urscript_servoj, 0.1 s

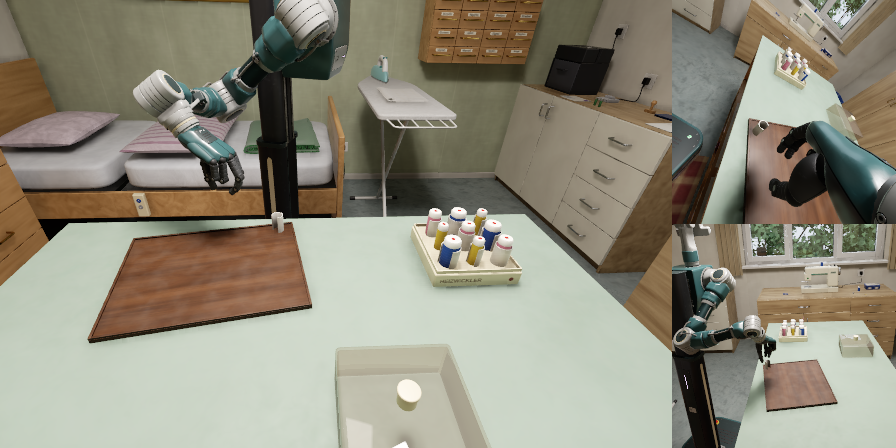R joints -50 -11 97 120 90 -96 -70, -52 -418 136, 0 0 -100, 100 -3 0, 37, tips 14 20 124, 24 73 126, 6 72 125, -10 40 66, -22 40 59. Torso joints 762. Base. Camera 370 -1034 487, -20 82 -54, 97 26 3
servoj([-0.8777, -0.1866, 1.6908, 2.0964, 1.5795, -1.6717, -1.2149])
rq_move(156)
set_thumb([0.014, 0.020, 0.124])
set_index([0.024, 0.073, 0.126])
set_middle([0.006, 0.072, 0.125])
set_ring([-0.010, 0.040, 0.066])
set_little([-0.022, 0.040, 0.059])
set_torso([0.762])
set_base([0.000, 0.000, 0.0000])

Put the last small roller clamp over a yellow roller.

servoj([-0.8793, -0.1858, 1.6927, 2.0894, 1.5822, -1.6729, -1.2205])
rq_move(155)
set_thumb([0.015, 0.020, 0.124])
set_base([0.049, 0.017, -0.0091])
